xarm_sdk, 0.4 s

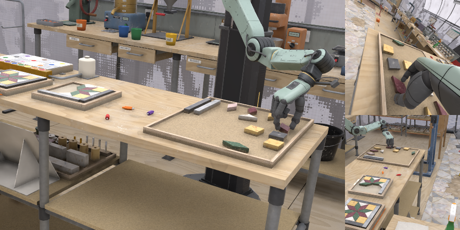R 414 568 36, 3 -1 -100, 91 -42 3, 25, tips 20 25 148, 20 86 150, 8 52 90, -13 49 79. Base. Camera 1836 1289 535, -71 -63 -31, -68 73 8
arm.set_servo_cartesian([414.3, 568.0, 36.1, 178.1, 0.0, 65.4])
arm.set_gripper_position(185)
arm.move_thumb(19.8, 25.2, 148.2)
arm.move_index(20.0, 86.5, 149.9)
arm.move_middle(7.9, 52.3, 89.6)
arm.move_ring(-13.4, 48.6, 79.2)
base.move(0.0, 0.0, 0.0)

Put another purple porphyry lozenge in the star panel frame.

arm.set_servo_cartesian([414.4, 568.2, 34.7, 178.2, -0.1, 65.4])
arm.set_gripper_position(148)
arm.move_thumb(19.3, 29.7, 148.2)
arm.move_index(20.0, 82.0, 149.9)
arm.move_middle(7.8, 52.4, 89.7)
arm.move_ring(-13.4, 48.6, 78.9)
